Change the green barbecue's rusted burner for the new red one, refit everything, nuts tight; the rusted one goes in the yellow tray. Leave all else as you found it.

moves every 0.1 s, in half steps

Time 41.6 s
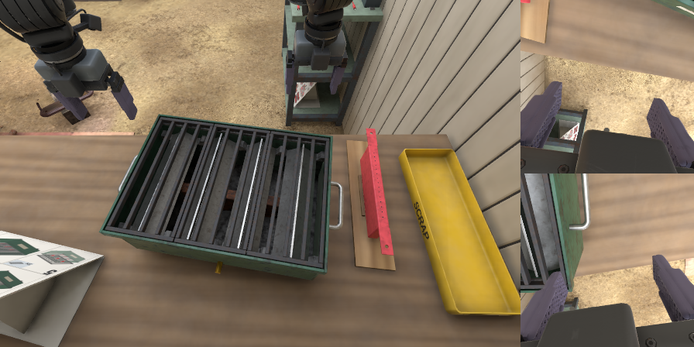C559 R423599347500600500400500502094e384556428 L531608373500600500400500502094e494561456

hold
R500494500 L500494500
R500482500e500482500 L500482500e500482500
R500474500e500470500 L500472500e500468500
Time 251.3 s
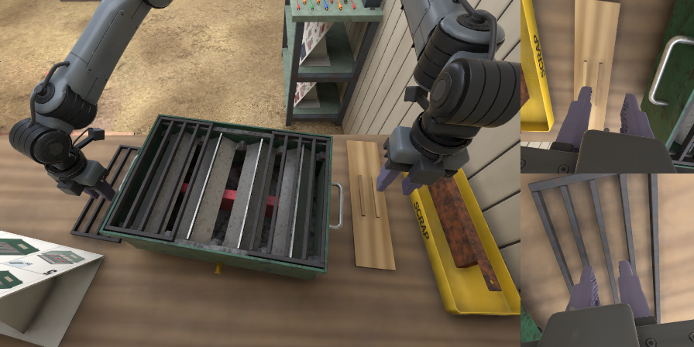C559 R403648326500600500402500518026e449555394 L562607307500600499402500519034e572552397

R507524540
R507528542500502500500
R507530535e499498519
R505530524
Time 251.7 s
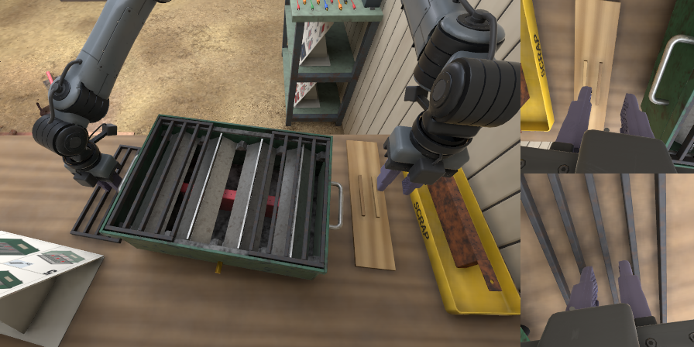C559 R404654334500600500402500519026e450555398 L562607307500600500402500519034e572552397

R501530513
R500526504500500500474
R498516499
R498506499
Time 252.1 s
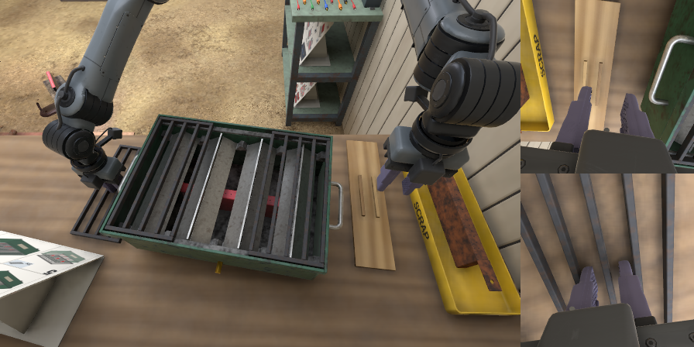C559 R404659335500600500402500519026e448555397 L562607307500600499402500519034e572552397

R500502500
hold
hold
hold
hold
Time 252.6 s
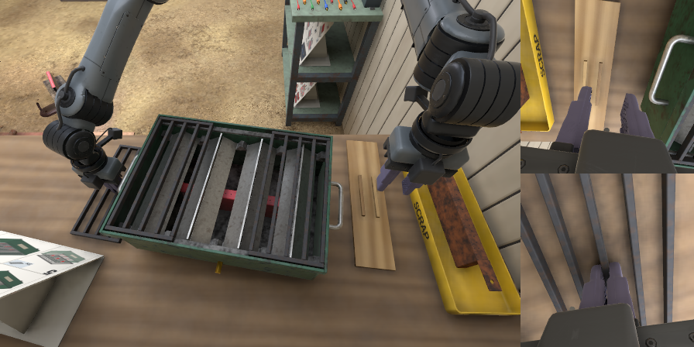C559 R404659335500600500402500519007e448555397 L562607307500600499402500519034e572552397

R500478500
R501454498
R497424497
R495398496
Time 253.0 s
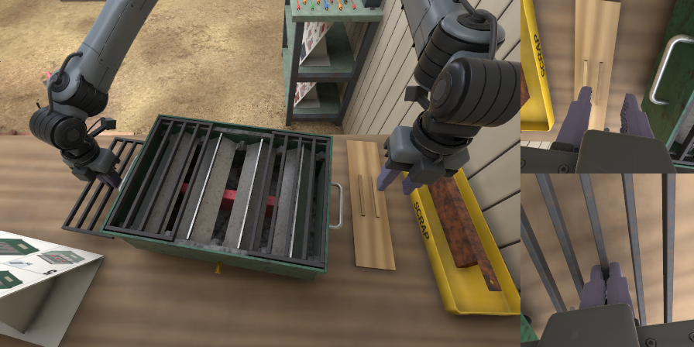C559 R405647335500600500402500519007e451554401 L562607307500600499402500519034e572552397

R497390497
R498392495
R496392494
R497392490
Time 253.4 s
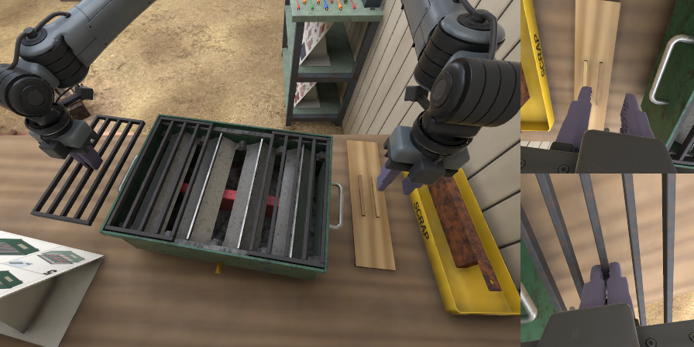C559 R404624335500600501402500519007e459553404 L562607307500600500402500519034e572552397

R510394487
R524400484
R553426481e505494524
R579454476
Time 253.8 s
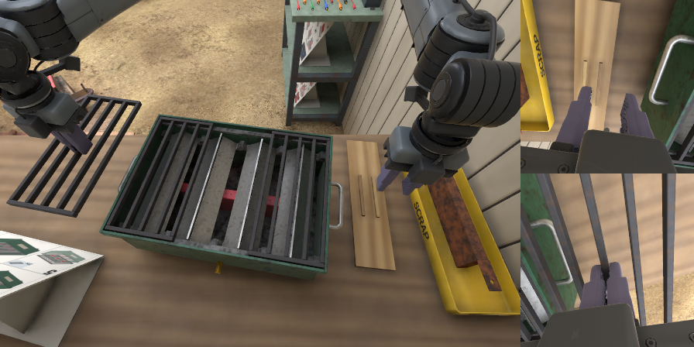C559 R413606331500600500402500520007e463552405 L562607307500600500402500519034e572552397

R596476477
R599488474
R601494475
R603496475
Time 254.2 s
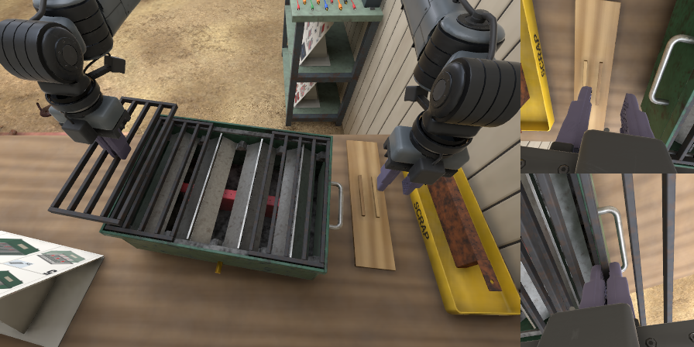C559 R436605326500600501402499520007e456551414 L562607307500600500402500519034e572552397

R603494475
R602494477
R600494476
R601494475
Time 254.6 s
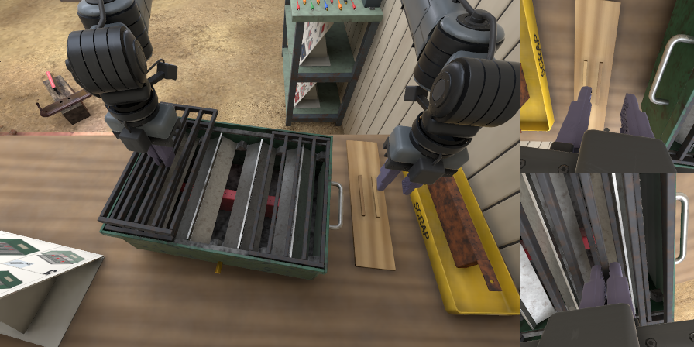C559 R458605322500600501402499520007e446552412 L562607307500600500402500519034e572552397

R603494475
R601496475
R594504476
R583512478
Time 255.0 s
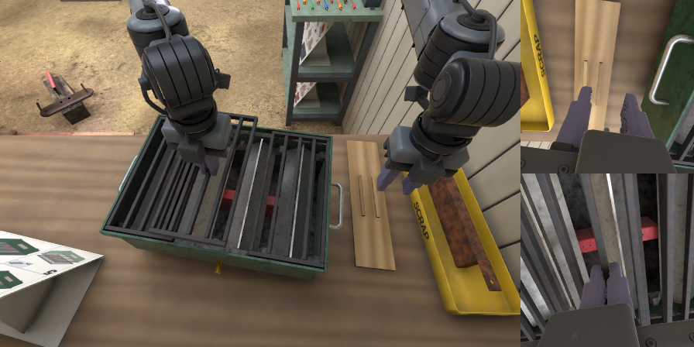C559 R477606317499600501402499520007e442554400 L562607307500600499402500519034e572552397

R553522487498498499500
R523526492
R503516497
hold
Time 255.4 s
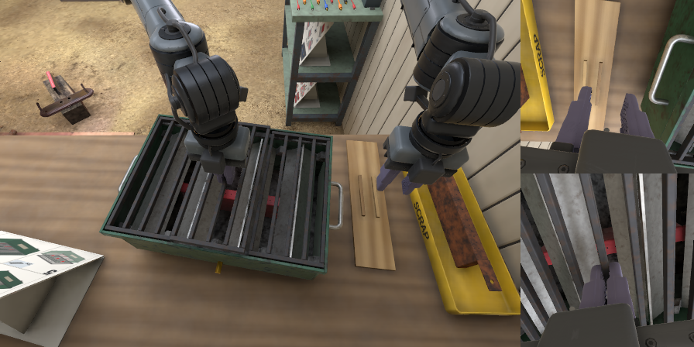C559 R484612316500600500402500519007e442555396 L562607307500600499402500519034e572552397

R502494496
hold
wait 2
R499500497496500500500
R500506500491500501500
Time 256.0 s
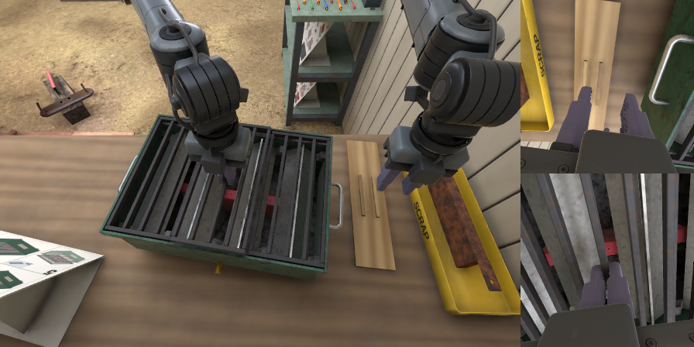C559 R485612316500600498402500519007e442555396 L562607307500600499402500519034e572552397

R500504506493498501500
R500500511
R501502507503500499500
R501506503505500498500
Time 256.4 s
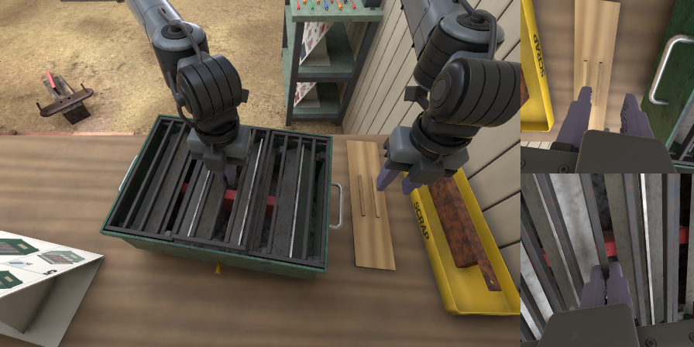C559 R484614317500600496402500518007e439555397 L561607307500600499402500519034e572552397

R502508501507500499500
R500514500504502500519
R501510498502500501500
R499504497
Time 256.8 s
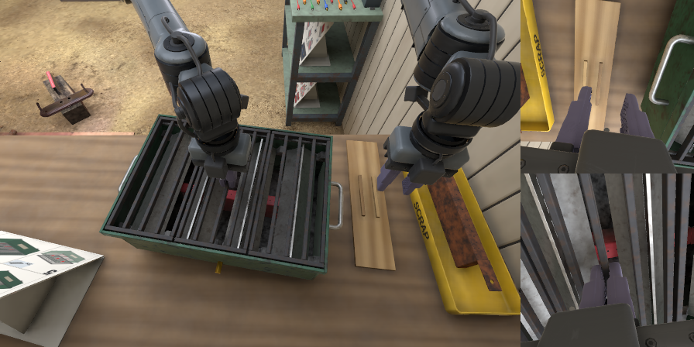C559 R485617317500600500402500518007e442555397 L562607307500600499402500519034e572552397

hold
hold
hold
hold
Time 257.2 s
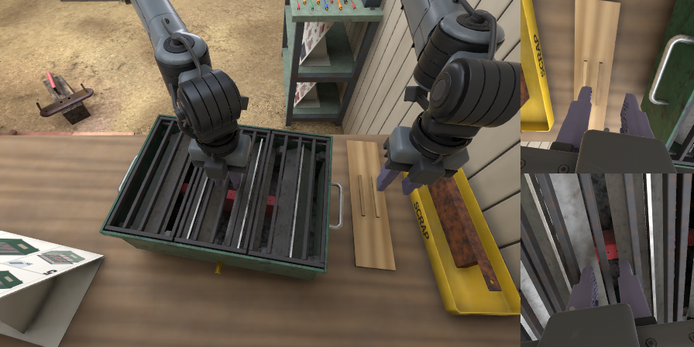C559 R485617317500600500402500518026e442555396 L562607307500600499402500519034e572552397

hold
R499478502 L500498500500500500540
R492456503 L500496500500500500540
R458456507 L500496500500500500540
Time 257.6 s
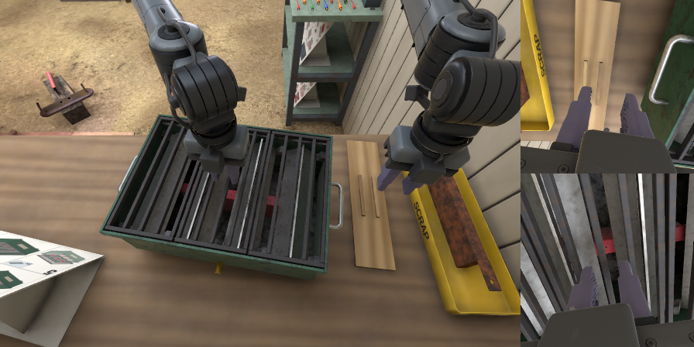C559 R483611317500600500402500518026e442555397 L562606307500600499402500519034e572552397

R423468514500500500540 L500498500500500500540
R404482519500500500540 L497500501500500500540
R398490521502500501540 L500500500500500500539
R395494519502500501540
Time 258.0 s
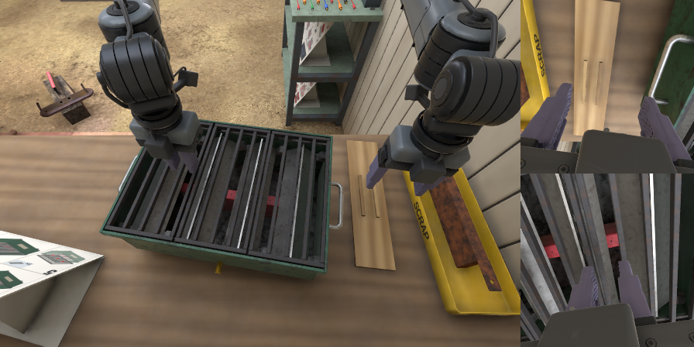C559 R461607321501600500402501518033e444553409 L562606307500600500402500519076e572552397

R393496519499500502540
R393496519499500502540
R393494519499500502540
R394494517
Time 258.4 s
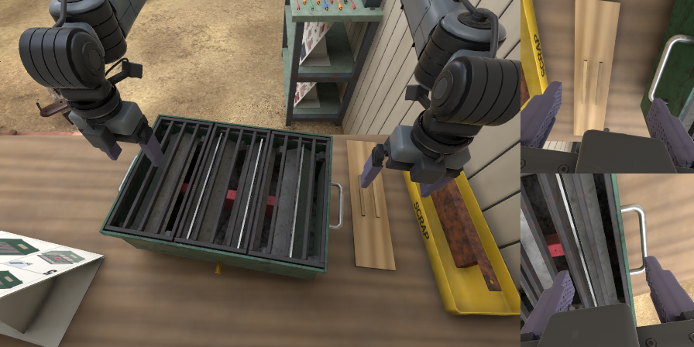C559 R437606326500600500402500518086e454551415 L562606307500600500402500519094e572552397

R393496519
R397496518
R404496517502500501500
R426496513
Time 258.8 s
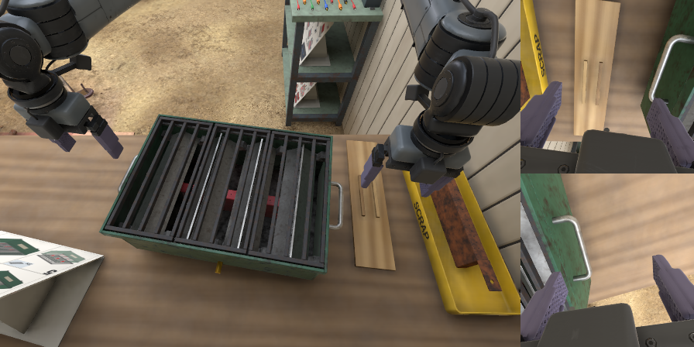C559 R416605330501600500402501518094e463552408 L562606307500600499402500519094e572552397

R449496507
R475500503
hold
hold
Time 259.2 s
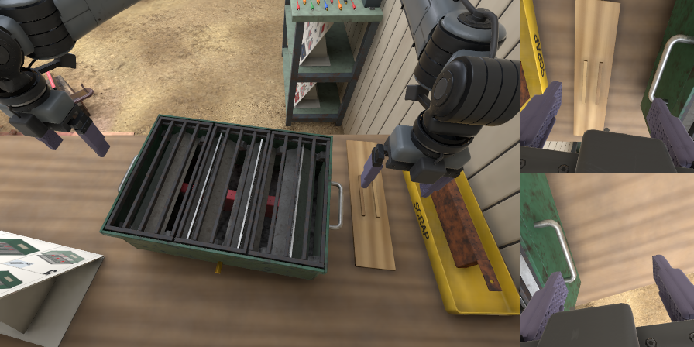C559 R411605331500600500402500518094e463552404 L562606307500600500402500519094e572552397

hold
hold
hold
hold
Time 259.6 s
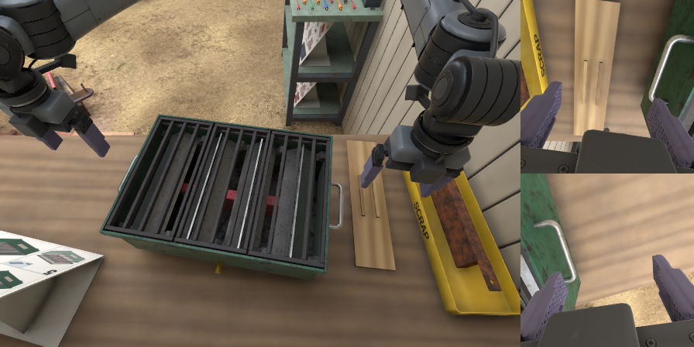C559 R411605331500600500402500518094e463552404 L562606307500600500402500519094e572552397

hold
hold
hold
hold
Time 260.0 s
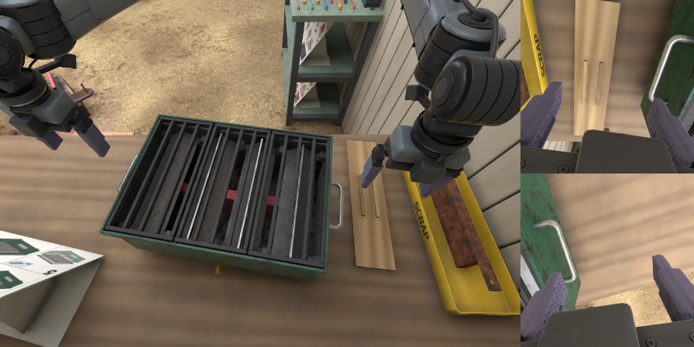C559 R411605331500600500402500518094e463552404 L562606307500600500402500519094e572552397

done
